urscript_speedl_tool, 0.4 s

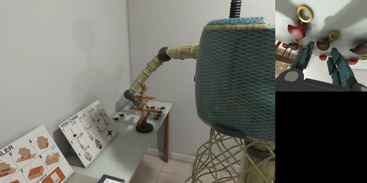R 61 759 1636, 70 71 -1, 1 1 100, 49. Base. Camera 803, -1 33 94, 100 4 0

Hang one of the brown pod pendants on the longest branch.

speedl(in_tool([0.013, -0.001, 0.024, 0.00, 0.00, 0.00]), a=5)
rq_move(144)
set_base([0.000, 0.000, 0.000])
